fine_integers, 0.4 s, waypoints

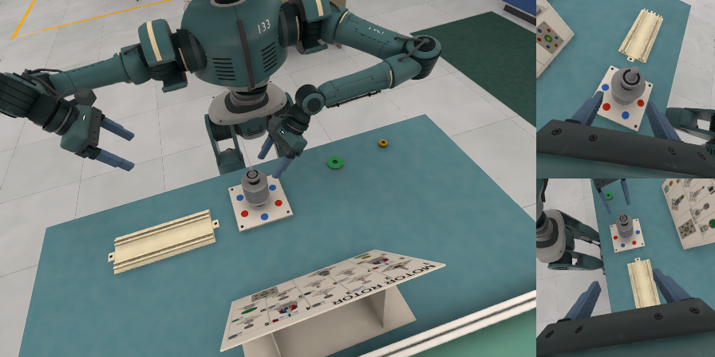R 331 -334 1154, 0 51 -86, 100 1 1, 91. L 342 -20 975, 15 -63 -76, -98 -22 0, 75. Base. Camera 863 -107 1591, -61 9 -79, 28 95 -11
33059,-33361,115379,-19161,-19319,-5316,9057,34219,-1971,97550,20337,-16271,7507,7486,0,0,0

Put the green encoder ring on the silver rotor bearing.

33034,-33367,115372,-19140,-19344,-5289,9057,31346,13118,92469,19043,-17461,6979,7486,1,-2,-1
